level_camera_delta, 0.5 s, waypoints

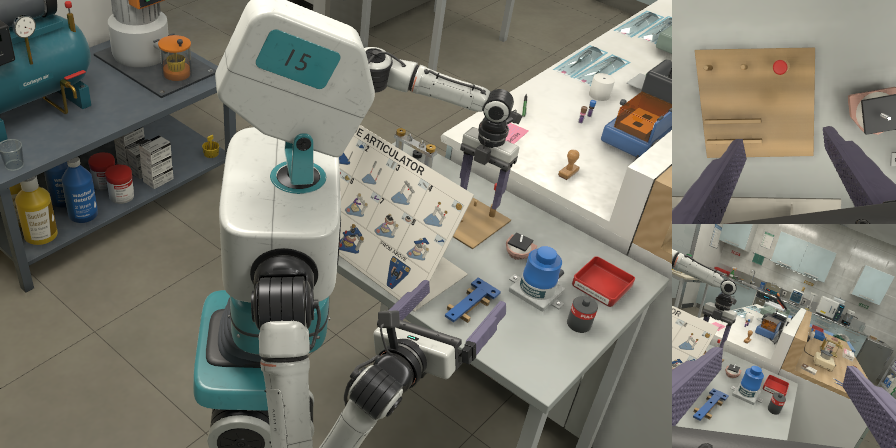R 253 971 979, 57 7 82, 81 -23 -55, 128. L 420 1265 1643, -1 100 0, 80 0 -61, 82. Base. Camera 2218, 3 64 77, 100 -5 0

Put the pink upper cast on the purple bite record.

R500500500500500500500 L594517422501496499500 B500500500
